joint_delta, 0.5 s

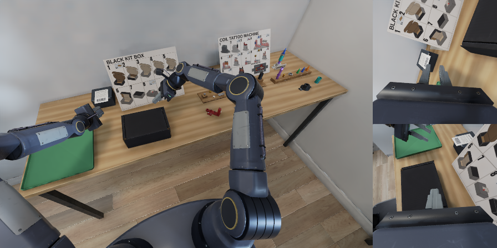R joints 16 61 31 56 -3 57 101, 672 -95 168, 17 69 -71, 97 -24 0, 0. L joints 15 51 13 86 -28 -11 101, 720 182 149, 82 -29 -50, -56 -21 -80, 22. Torso joints 538. Base. Camera 45 -27 746, 58 -22 -78, -36 -93 0

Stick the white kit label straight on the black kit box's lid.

R501500500502500497500500 L496624498284390532440500 T501 B500500500
